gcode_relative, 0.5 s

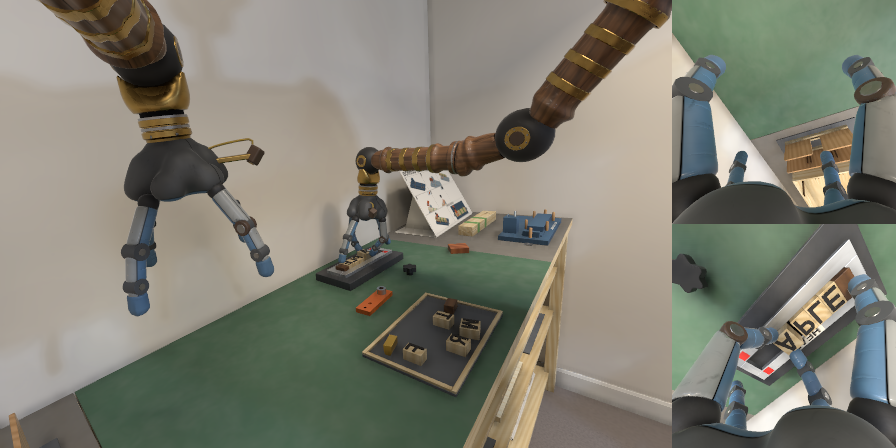R 778 -401 60, 9 6 -99, 97 -22 7, 30, tips 0 -25 178, 116 0 177, 1 25 178, -124 0 174. L 760 193 249, 4 -8 -100, -98 -18 -2, 195, tips 0 110 179, 110 0 179, 0 -110 179, -110 0 179. Base. Camera 343 473 401, 51 -83 -25, -86 -50 -10

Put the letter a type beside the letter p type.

T1 G91 G1 X3.7 Y4.2 Z-7.4 A0.6 B3.3 C0.0 S15.2
